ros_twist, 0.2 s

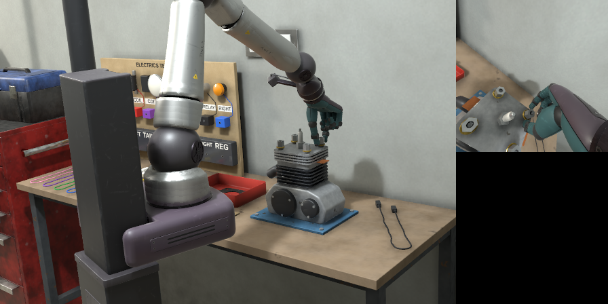R 558 123 1016, -1 -1 -100, 94 34 -2, 15, tips 15 26 124, 15 68 126, 7 43 74, -10 40 66, -22 39 60. Base. Camera -523 -1169 1451, 50 82 -26, 84 -54 -7

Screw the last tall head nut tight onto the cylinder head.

twist: {linear: {x: -0.002, y: -0.004, z: 0.005}, angular: {x: -0.04, y: -0.01, z: 1.54}}
gripper: {position: 0.014}
thumb: {thumb_x: 0.000, thumb_y: 0.000, thumb_z: 0.000}
index: {index_x: 0.000, index_y: 0.000, index_z: 0.000}
middle: {middle_x: 0.000, middle_y: 0.000, middle_z: 0.000}
ring: {ring_x: 0.000, ring_y: 0.000, ring_z: 0.000}
little: {little_x: 0.000, little_y: 0.000, little_z: 0.000}
cmd_vel: {linear: {x: 0.000, y: 0.000}, angular: {z: 0.00}}
